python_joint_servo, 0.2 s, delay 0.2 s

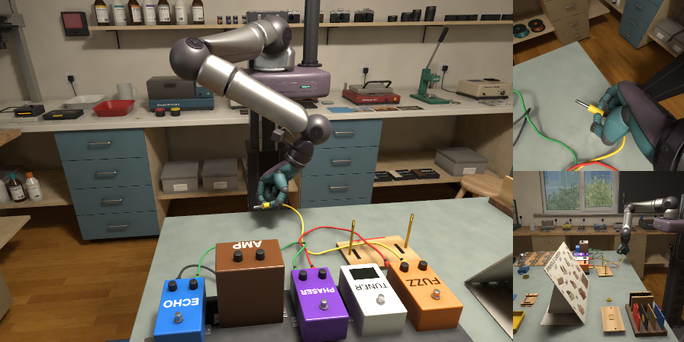R joints 43 98 56 110 65 -93 50, 396 -59 57, 50 -19 -84, -74 -60 -31, 0, tips 19 35 106, 19 57 108, 7 45 63, -10 41 57, -22 41 52. Torso joints 906. Base. Camera 1133 -158 499, -91 8 -41, 10 100 -1
arm.servo_j([0.754, 1.709, 0.980, 1.922, 1.127, -1.619, 0.869])
arm.gripper.move(0.000)
arm.move_thumb(0.019, 0.035, 0.106)
arm.move_index(0.019, 0.057, 0.108)
arm.move_middle(0.007, 0.045, 0.063)
arm.move_ring(-0.010, 0.041, 0.057)
arm.move_little(-0.022, 0.041, 0.052)
torso.move(0.906)
base.move(0.000, 0.000, 0.000)

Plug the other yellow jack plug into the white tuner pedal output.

arm.servo_j([0.580, 1.686, 0.957, 1.922, 1.033, -1.620, 0.737])
arm.move_thumb(0.022, 0.059, 0.090)
arm.move_index(0.024, 0.034, 0.090)
arm.move_ring(-0.010, 0.043, 0.056)
arm.move_little(-0.022, 0.042, 0.051)
torso.move(0.907)
